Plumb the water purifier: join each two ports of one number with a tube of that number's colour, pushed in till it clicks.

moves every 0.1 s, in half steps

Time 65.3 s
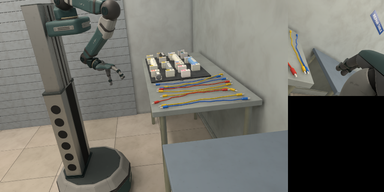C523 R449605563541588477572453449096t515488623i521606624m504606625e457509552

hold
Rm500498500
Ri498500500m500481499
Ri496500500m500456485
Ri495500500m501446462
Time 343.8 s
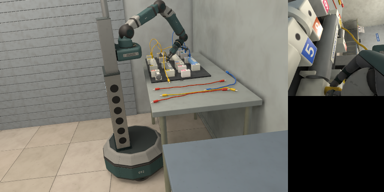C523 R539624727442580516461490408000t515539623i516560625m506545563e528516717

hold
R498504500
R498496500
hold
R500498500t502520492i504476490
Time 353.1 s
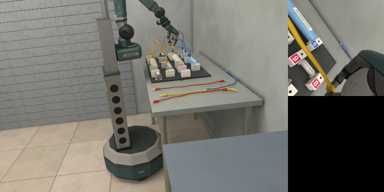C523 R544577665485597482598517511002t516535624i516559625m506545563e455467678

R528434611520500487500
R532454621522500486500
R527468629526498486500
R512480638528498487500
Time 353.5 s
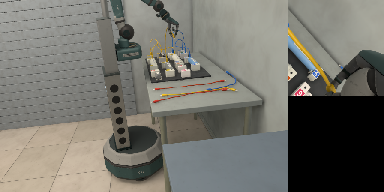C523 R550566688495600496599505513002t516535624i516559625m506545563e448468675

R498490640531498489500
R488500640535498490500
R480504637537500492500
R482506639540500496500
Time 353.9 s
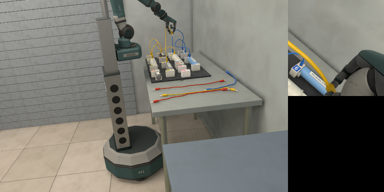C523 R548565715502598518599495514002t516535624i516559625m506545563e450468672

R484510638540502498500t501514495i503485494
R485520634541502502500
R482530628541504504500
R481544619541504505500
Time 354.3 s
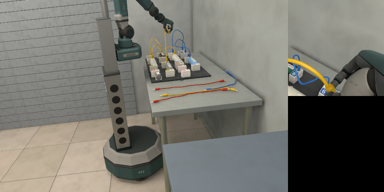C523 R546568742502590544599492511002t515535624i517559625m506545563e461467675

R479558609539504506500
R478574593536504508500
R480584578532504509500
R481590560528504508500
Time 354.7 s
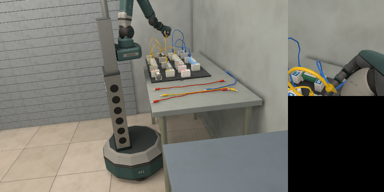C523 R542580761500577564600496506002t515535624i517559625m506545563e478470691

R481594546524504508500
R477596534522504509500
R476596528519504507500
R476594524519502507500
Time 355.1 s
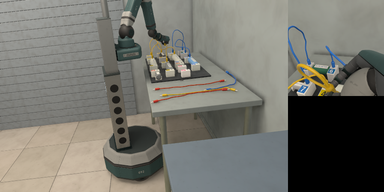C523 R538599769498566575600501503002t515535624i517559625m506545563e495481711

R479592520517502507500
R486580512511502506500
R493566505
R498536500502500500500
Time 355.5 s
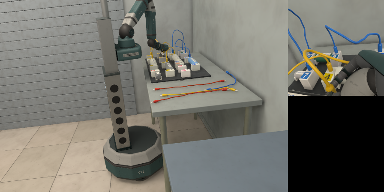C523 R535615773496560580600504502002t515535624i517559625m506545563e506497725

R500514500
R500500500
hold
hold
hold
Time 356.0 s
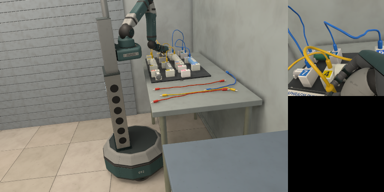C523 R535617773496560580600504502002t515535624i517559625m506545563e507499727

R500504500
R498510500
R498512500
R498510500
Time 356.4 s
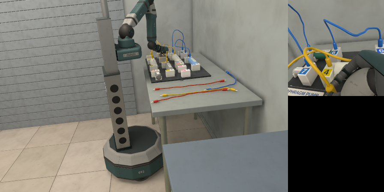C523 R534619773496560580600504502002t515535624i517559625m506545563e507501728

R500508500
R500508498
R502508498501502504500
R502506498499504508500
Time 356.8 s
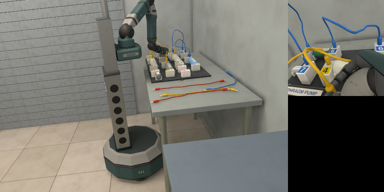C523 R534620772496559580600506501002t515535624i517559625m506545563e508502728

R502506498499504508500
R501506496499504508500
R502506498
R502504498
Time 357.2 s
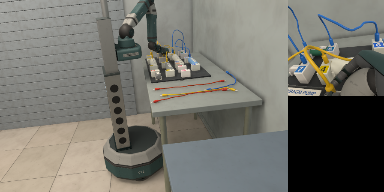C523 R535621772495559580600510499002t516535624i517559625m506545563e508501728

hold
hold
hold
R498504498501496492500t501519493i502483493
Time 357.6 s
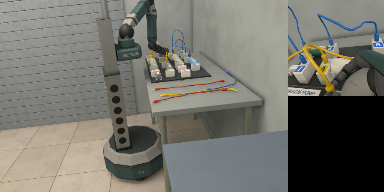C523 R535621772495559580600510499002t516535624i517559625m506545563e508502728

R496506499502494486500t503528488i504474488
R496508499500494488500t503529487i505473487
R498510500
R498514500
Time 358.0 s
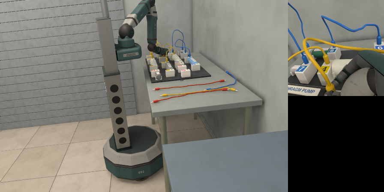C523 R535622772497559581600502502001t517536624i516559625m506545563e510505730

R498518500
R498520498
R498520500
R498516498
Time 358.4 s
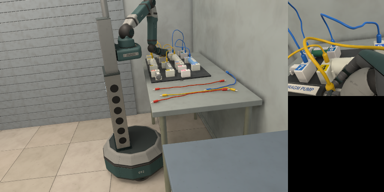C523 R535624772498559581600502502000t518536623i516559625m506545563e511507731

hold
hold
R500504500
R500496500
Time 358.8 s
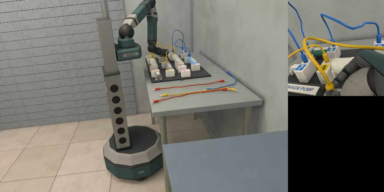C523 R535624772497559581600502502001t517536623i516559625m506545563e510507731

R500496500
Rt502522491i504478491
Rt501508498i501492498
Rt501499500i500501500
Rt500497500i499503500
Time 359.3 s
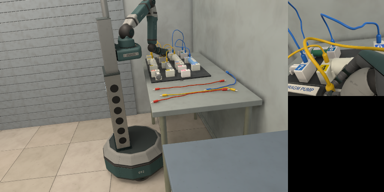C523 R535623772497560580600503502003t517535624i516560625m506545563e510506730

Rt501495500i500504500
Rt499492500i499507500m500499505
Ri500505500m500499504
Rm500499508
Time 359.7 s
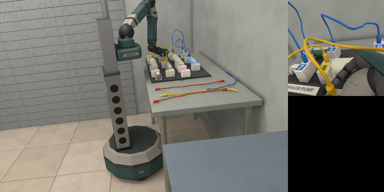C523 R535623772497560580600503502013t516528624i515567625m506544566e510506730

Rt499499500
Rm500501504
Rm500500502
Rm500500502
Rm500500502
hold
